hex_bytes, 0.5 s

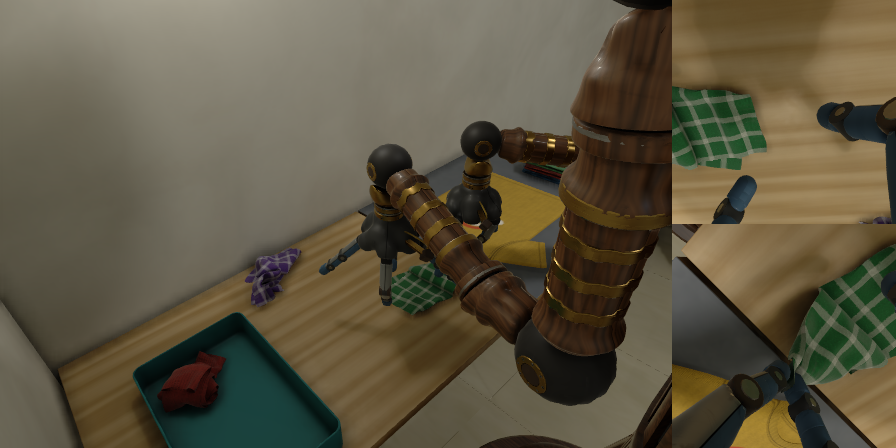R 271 680 849, 0 100 0, -68 0 73, 0, tips 0 -6 181, 115 0 177, 0 11 184, -115 0 177. L 67 654 718, 0 100 1, -20 1 -98, 85, tips 0 52 179, 146 0 158, 0 -52 179, -146 0 157. Base. Camera 778, -4 57 82, 100 8 0

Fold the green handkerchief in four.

7E27BA8608058035CFFF380080080080080080080080080080080080080081E7F77F97FE626B2180074D7F88008008008008B3800800800800800800800
